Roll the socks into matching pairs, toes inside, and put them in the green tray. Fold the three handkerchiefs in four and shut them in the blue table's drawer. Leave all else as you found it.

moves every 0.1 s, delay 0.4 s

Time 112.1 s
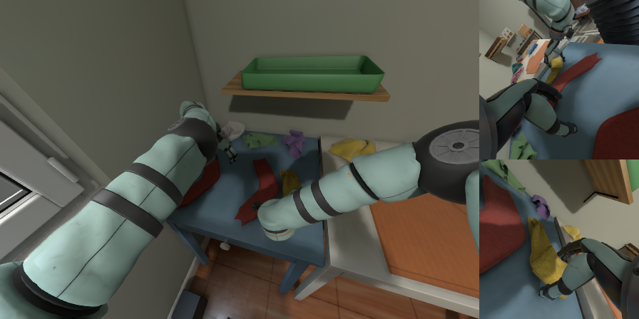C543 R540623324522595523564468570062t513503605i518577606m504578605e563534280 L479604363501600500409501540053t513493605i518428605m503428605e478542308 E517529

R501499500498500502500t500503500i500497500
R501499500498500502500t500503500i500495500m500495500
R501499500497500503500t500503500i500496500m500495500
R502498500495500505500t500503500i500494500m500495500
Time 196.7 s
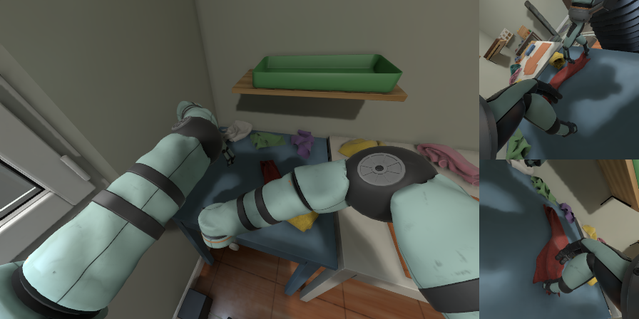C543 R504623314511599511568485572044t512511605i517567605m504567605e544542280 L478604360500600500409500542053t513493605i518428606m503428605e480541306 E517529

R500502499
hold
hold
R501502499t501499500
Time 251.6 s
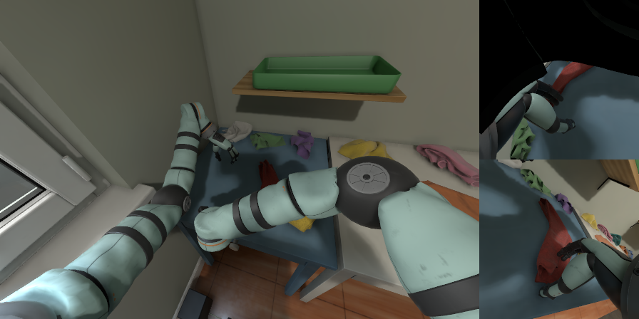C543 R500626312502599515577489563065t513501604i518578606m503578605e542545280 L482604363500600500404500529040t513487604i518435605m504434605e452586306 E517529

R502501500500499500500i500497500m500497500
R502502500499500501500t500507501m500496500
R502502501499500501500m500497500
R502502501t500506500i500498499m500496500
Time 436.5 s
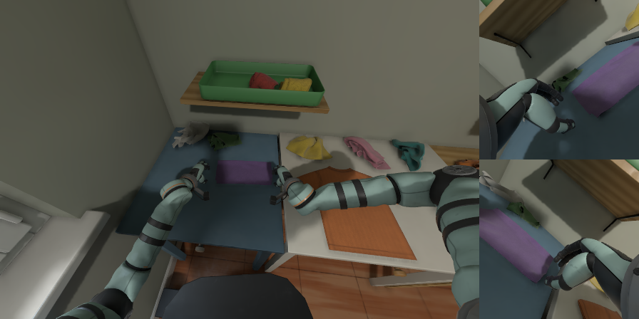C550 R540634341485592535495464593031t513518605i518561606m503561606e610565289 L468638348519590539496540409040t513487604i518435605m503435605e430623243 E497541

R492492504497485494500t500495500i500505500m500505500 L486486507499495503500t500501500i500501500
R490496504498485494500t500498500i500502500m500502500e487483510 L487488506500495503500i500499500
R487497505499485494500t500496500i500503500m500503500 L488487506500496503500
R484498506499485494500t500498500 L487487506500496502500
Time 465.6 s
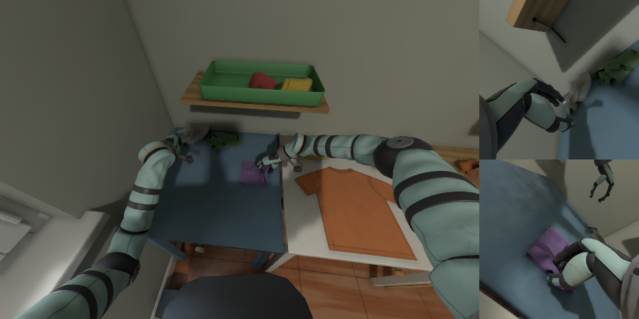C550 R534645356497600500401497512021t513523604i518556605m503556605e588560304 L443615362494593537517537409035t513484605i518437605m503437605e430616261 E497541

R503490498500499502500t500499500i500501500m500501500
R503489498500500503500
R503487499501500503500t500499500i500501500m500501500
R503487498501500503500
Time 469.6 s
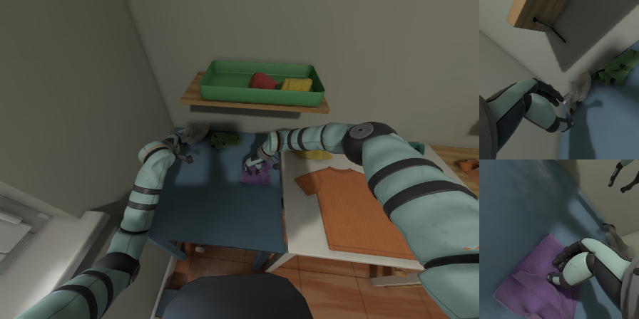C550 R520647356513599498401513511017t513525605i518553605m503554605e571557308 L443615362494593537517537409035t513484605i518437605m503437605e430616261 E497541

R504500499500500504500t500493500i499510500m500509500
R503500498500500503500t500497500i500506500m500505500
R503500498t500493500i500510500m500510500
R504500499500500501500t500495500i500506500m500506500
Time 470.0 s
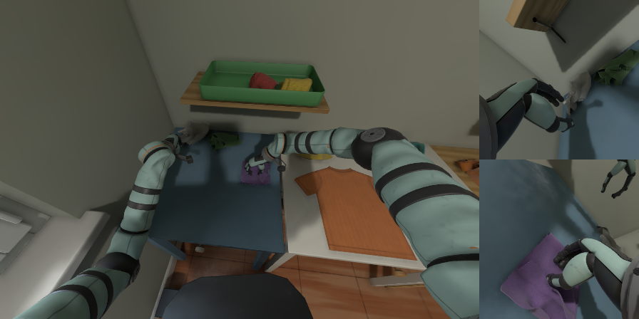C550 R522647356504600500401504512028t513520604i518561605m503560605e576559307 L443615362494593537517537409035t513484605i518437605m503437605e430616261 E497541

R504500498500500502500t500488500i500510500m500511500
R504500498t500491500i500506500m500506500
R504500498500500501500t500486499i500508499m500510499
R504500498i500499500m500505500
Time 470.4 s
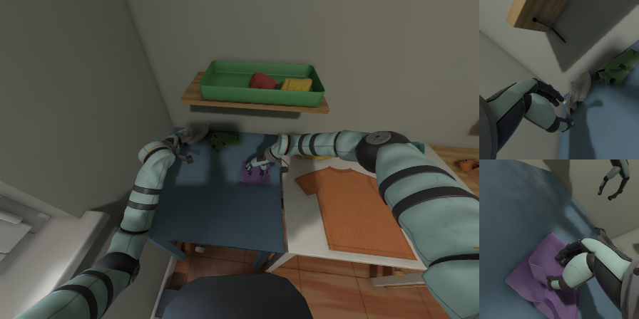C550 R523647356501600499401501512040t513516604i518568605m503568605e579560306 L443615362494593537517537409035t513484605i518437605m503437605e430616261 E497541

R504500498500500501500t500486499i500501500m500508499
R504500499t500488500m500501501
R503500499t500489500
R502499498i500501500m500497501
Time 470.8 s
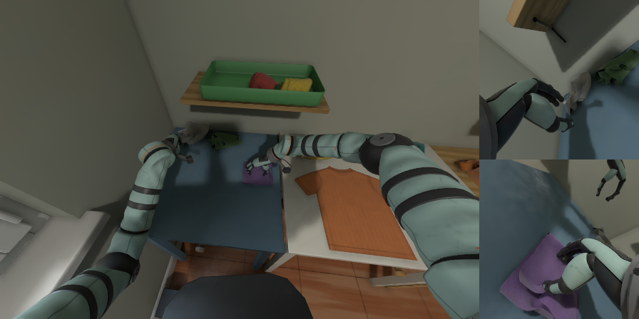C550 R525647355499600500401499512058t513506604i518576605m503577604e581561306 L443615362494593537517537409035t513484605i518437605m503437605e430616261 E497541

Rt500499500i500498500m500499500
R501497499500500501500t500510501i500495500m500498500
R500491499t501517501i500491500m500496500
R500486499t501519501i500491500m500496500
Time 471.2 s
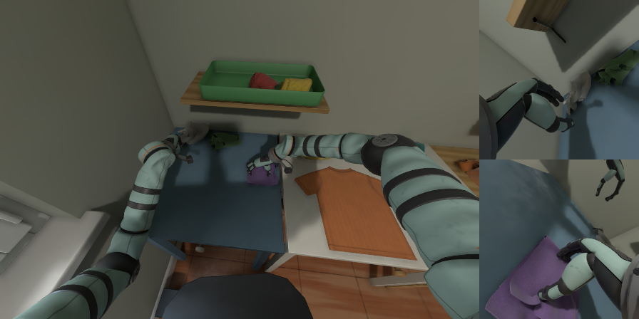C550 R526647355499600500401499512070t512495604i517575605m503578605e582561306 L443615362494593537517537409035t513484605i518437605m503437605e430616261 E497541

R500481499t500500499i500505500m500500501
R500479498t499494499m500501500
R500479498i500509500m500502500
R501482499t500496500
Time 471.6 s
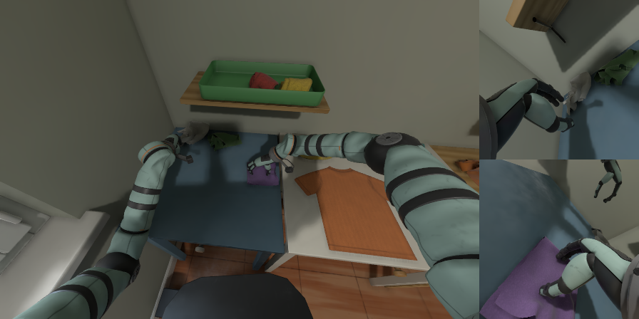C550 R526644355498600500401498512051t513508605i517568605m503575605e583559305 L443615362494593537517537409035t513484605i518437605m503437605e430616260 E497541

R501486499
R500489499
hold
hold
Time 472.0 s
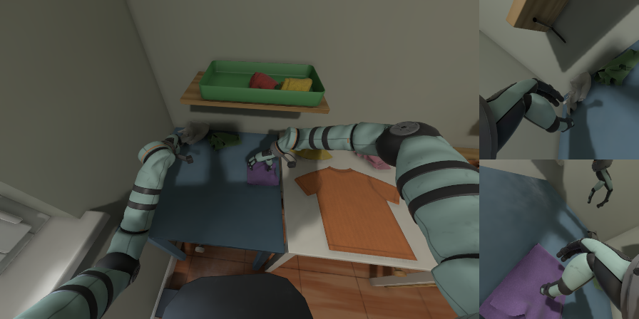C550 R526636355498600500401498512061t512503604i517576605m503576605e585552306 L443615362494593537517537409035t513484605i518437605m503437605e430616261 E497541

hold
R501503505t500503500i500498500m500499500
R502509512t500507500i500495500m500498500
R502513514t500504500i500496500m500496500
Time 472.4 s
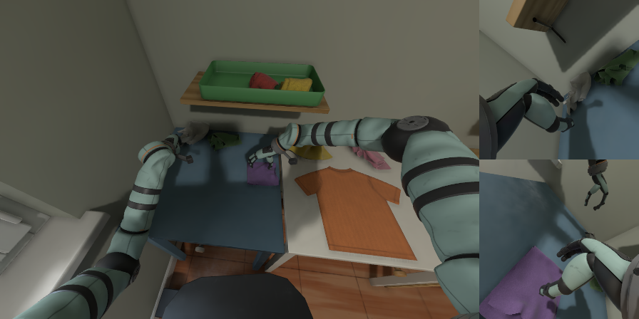C550 R526634355498600500401498512062t513502604i517576605m503577605e586551305 L443615362494593537517537409035t513484605i518437605m503437605e430616261 E497541

R502515513t500505500i500497500m500498500
R501514507t500499500m500498500
R500514501t500499500m500498500
R499512498
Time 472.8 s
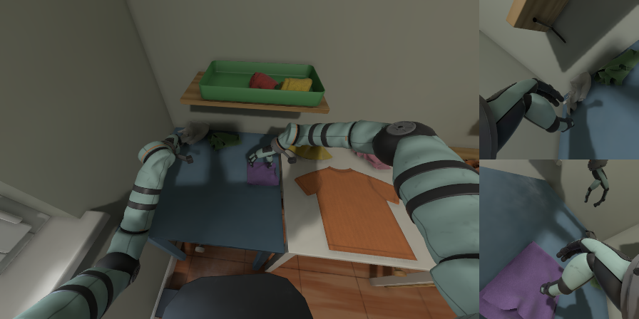C550 R527638360498600499401498511054t513507604i517573605m503575605e582556306 L443615362494593537517537409035t513484605i518437605m503437605e430616261 E497541

R500511498m500499500
R500508499
R500505499
R500502499
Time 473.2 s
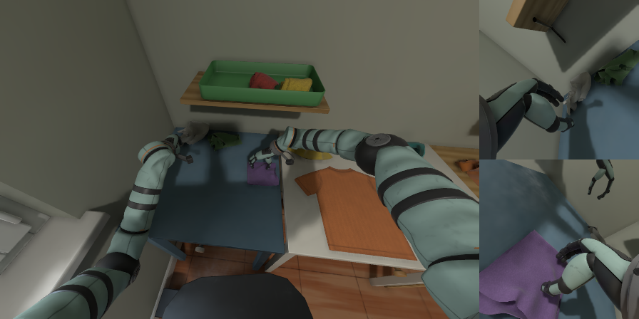C550 R527645362498600499401498511053t513507604i517572605m503572605e578563306 L443615362494593537517537409035t513484605i518437605m503437605e430616260 E497541

R500502498
Rt499501500
hold
hold
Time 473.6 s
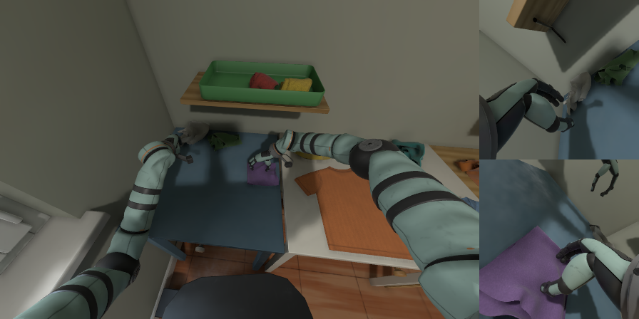C550 R527647362498600499401498512054t513506604i517572605m503572605e577565306 L443615362494593537517537409035t513484605i518437605m503437605e430616261 E497541

R500501495
R499501491
R498501486
R497501481
R496501476t503502501
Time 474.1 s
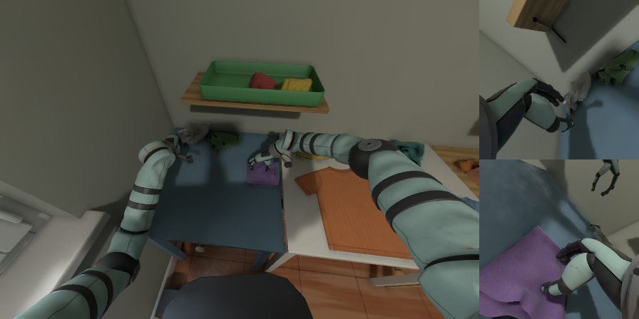C550 R527647362498600500401498512054t512506604i517572605m503572605e577565306 L443615362494593537517537409035t513484605i518437605m503437605e430616261 E497541

R496501473t504502501
R496501473
R496501474t505502500
R496501476
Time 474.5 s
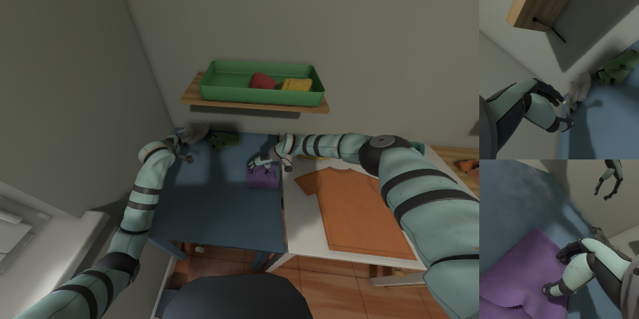C550 R525647355498600500401498512054t510506604i517572605m503572605e582561305 L443615362494593537517537409035t513484605i518437605m503437605e430616261 E497541

R496501478t505502500
R497501483t505501500
R499501488
Rt505501501
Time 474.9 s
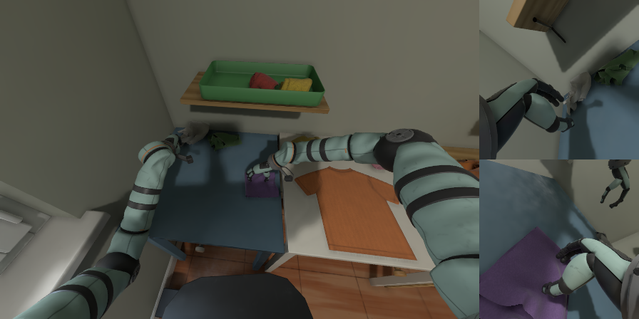C550 R524647346498600500401498512053t511507604i517572605m503572605e586557305 L443615362494593537517537409035t513484605i518437605m503437605e430616261 E497541

hold
Rt504500501
hold
R500502497
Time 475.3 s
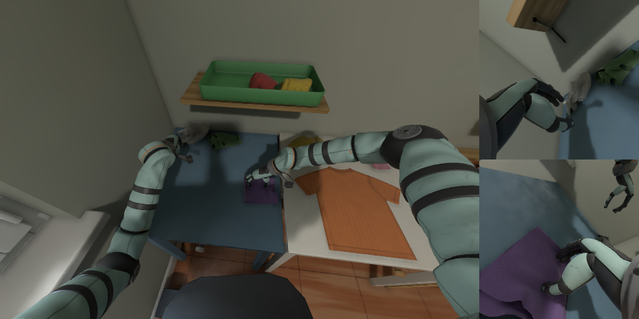C550 R523647340498600500401498512052t513507604i517572605m503572605e588555305 L443615362494593537517537409035t513484605i518437605m503437605e430616261 E497541

R499502494
R499502491t503500500
R498501486
R497501480t501502500i500498500m500499500
R496501475t500507500i500494500m500497500
R496501472t500510500i500492500m500496500
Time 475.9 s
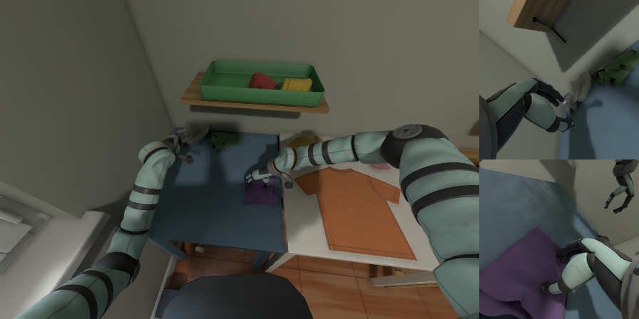C550 R523647339498600500401499511053t513507605i517572605m503572605e588554305 L443615362494593537517537409035t513484605i518437605m503437605e430616261 E497541

R495501469t501508500i500494500
R494501467m500496500
R494501466i500498500m500496500
R495501467i500498500m500496500
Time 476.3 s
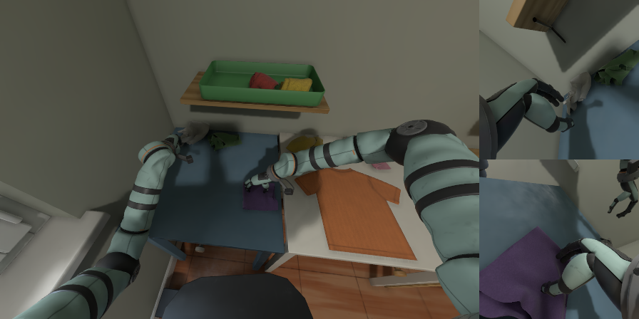C550 R521647331498600500401498511049t511508605i517568605m503571605e588550305 L443615362494593537517537409035t513484605i518437605m503437605e430616261 E497541

R495501469t503501500m500497500
R495501470m500497500
R496501473i500499500
R497501478
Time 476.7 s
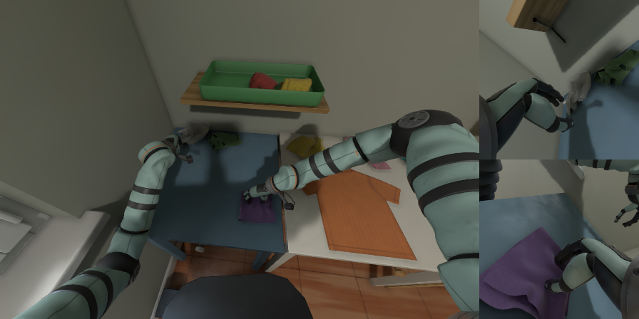C550 R519647318498600500401498512038t510514604i517564605m503566605e585546306 L443615362494593537517537409035t513484605i518437605m503437605e430616261 E497541

R498501483m500499500
R499501489i500499500
R499500493m500499500
hold
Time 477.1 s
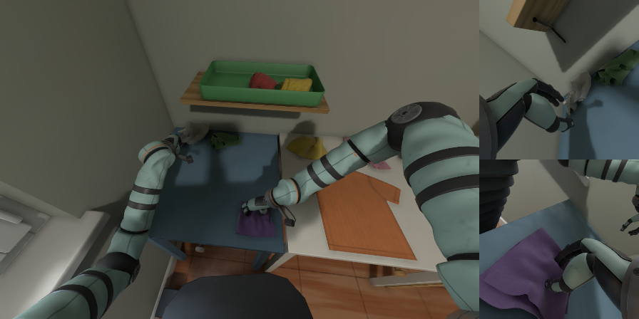C550 R517647308498600500401498512035t510515604i517562605m503563605e583544307 L443615362494593537517537409035t513484605i518437605m503437605e430616261 E497541

hold
R500495498
R501490499500500501500
R501483500501500502500t501499500i500504500m500503500
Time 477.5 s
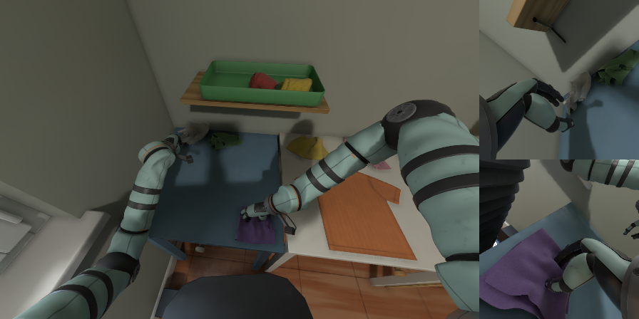C550 R516647303498600500401498512034t511515604i517561605m503562605e581543307 L443615362494593537517537409035t513484605i518437605m503437605e430616261 E497541

R501478501501501503500t500493500i500510500m500509500
R500479502500501503500t500492500i500511500m500510500
R500482504500502503500t500499500i500502500m500502500
R499483508500504503500t500497500i500503500m500503500
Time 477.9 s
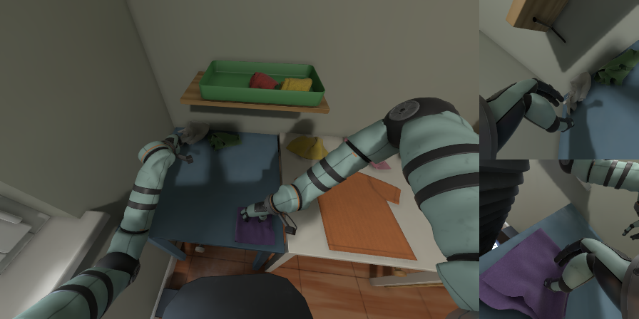C550 R516645303497600500401497512034t513515604i517561605m503562605e583540306 L443615362494593537517537409035t513484605i518437605m503437605e430616261 E497541

R497483513500507504500t500499500i501500500m500501500
R496483518501511505500
R495483522502513505500t501500500i500499500m500499500
R493484525501515505500t500501500m500499500e500496499
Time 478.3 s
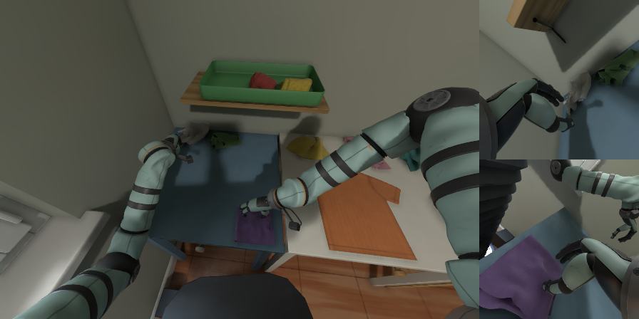C550 R516636305493600501401493514047t513510604i517569605m503569605e587536304 L443615362494593537517537409035t513484605i518437605m503437605e430616261 E497541

R492485527502517505500i500498500m500498500e495497501
R491487528502517505500t500505500i500497500e495499502
R491490529502517505500t500502500i500498500m500498500e494502503
R491492529503517504500t500504500i500498500e491503504
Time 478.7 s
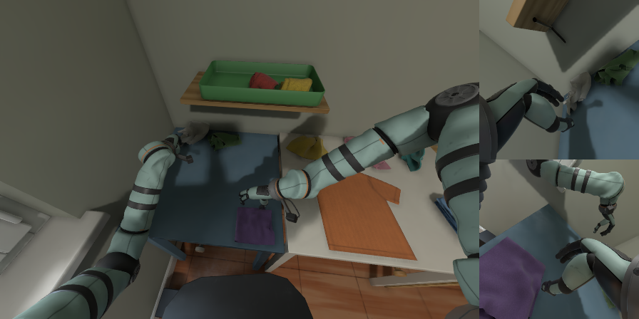C550 R514629314486599504406486531049t513508604i518570605m503570605e590533303 L443615362494593537517537409035t513484605i518437605m503437605e430616261 E497541

R491494528503516504500t500501500m500498500e489505505
R491496528504515504500t500503500i500497500e487508506
R491498530504515503500t500501500i500499500m500498500
R490499533504516503500t500504500i500497500
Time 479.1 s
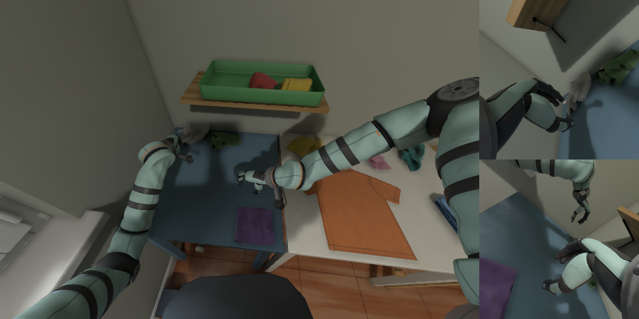C550 R510624327481598510418478553044t513511604i518568605m503569605e587533304 L443615362494593537517537409035t513484605i518437605m503437605e430616261 E497541

R488500536504517503500t500501500i500499500m500498500
R487500538504518503500t500504500i500497500e473512507
R487500539504518502500t499500500i500499500m500498500e470510506
R486499539505518502500e468513505
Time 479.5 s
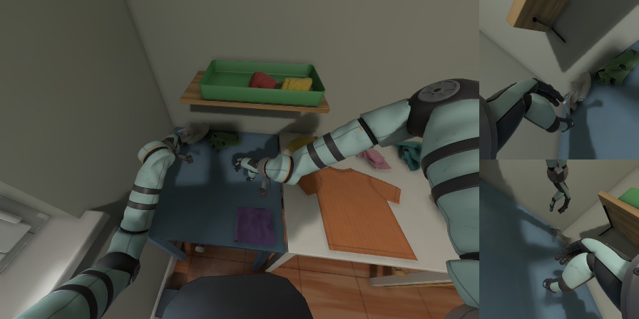C550 R506623339479596518432472568041t513513604i518566605m503567605e582535306 L443615362494593537517537409035t513484605i518437605m503437605e430616261 E497541

R487500538505517502500m500498500e468516504
R488500536505516501500e468516502
R489500533504515501500i500499500m500499500e468517501
R490499528503513501500t500501500m500499500e470516499
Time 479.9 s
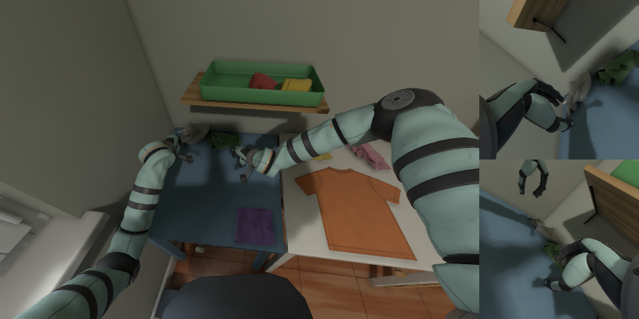C550 R501624357481594528453466582036t513516605i518563605m503565605e572540309 L443615362494593537517537409035t513484605i518437605m503437605e430616261 E497541

R491499523503510500500t501500500e474516498
R494498516503507500500t501501500e480514498
R496499509502505500500e486510498
Rt500501500
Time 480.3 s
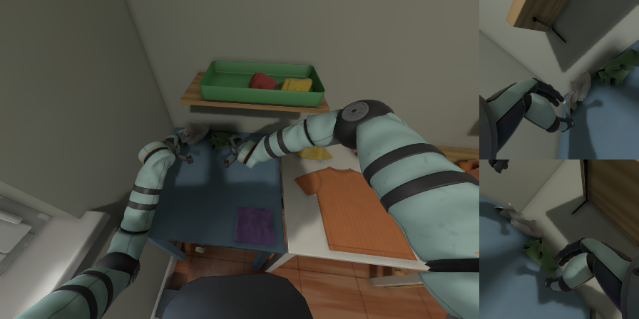C550 R496624374487592537475461589036t512515605i518563605m503563605e558546310 L443615362494593537517537409035t513484605i518437605m503437605e430616261 E497541

R500499500
hold
hold
R500500498e502507500 L501499499
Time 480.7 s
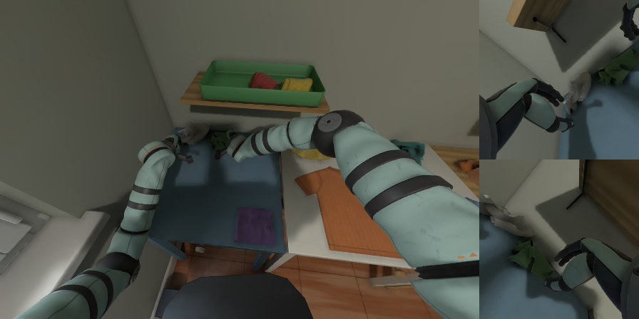C550 R493624382491591541486458590035t513516605i518563605m503563605e550550309 L443615362494593537517537409035t513484605i518437605m503437605e430616261 E497541

R499507497e520536501 L501506499e512508500
R499516498e535571500 L501515500e526521500
R503521501500500500500e533590494 L501521500e530529502
R504519503e522593487 L501520500e530529503
